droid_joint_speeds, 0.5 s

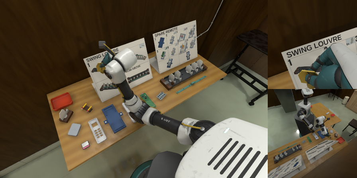R joints 63 14 109 -9 -112 70, 602 -350 285, 64 24 -73, 35 -94 -1, 0, tips 15 40 124, 16 54 126, 6 45 64, -10 43 57, -22 42 52. Torso joints 212. Base. Camera 229 61 768, 25 -56 -79, -90 -43 1

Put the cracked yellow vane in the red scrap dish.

[0.00, 0.00, 0.00, 0.00, 0.00, 0.00, 1.00, 0.000, 0.000, 0.000, 0.000, 0.000, 0.000, 0.000, 0.000, 0.000, 0.000, 0.000, 0.000, 0.000, 0.000, 0.000, 0.000, 0.023, -0.066, 0.573]
